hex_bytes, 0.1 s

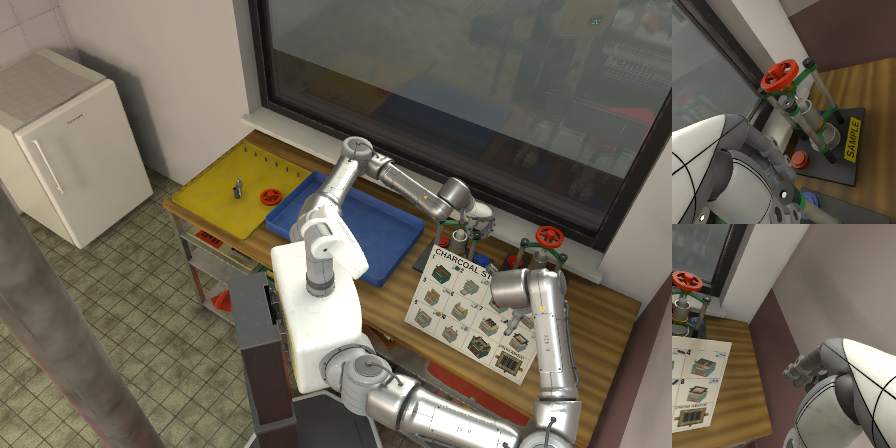R 462 1152 724, 0 100 0, 96 0 27, 104, tips 9 -10 133, 25 112 135, 6 113 135, -11 113 131. L 456 1370 1200, -1 100 0, -97 -1 -22, 21, tips 16 -33 133, 26 -70 135, 6 -72 135, -11 -44 69. Base. Camera 2407, -1 74 67, 100 1 0

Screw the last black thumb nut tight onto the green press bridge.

8067FC7FD8008008000008008008008008008008008008008008008007FD7FF805804800A68F1F8027F07F57FF8107F68008008008008007E8800800800
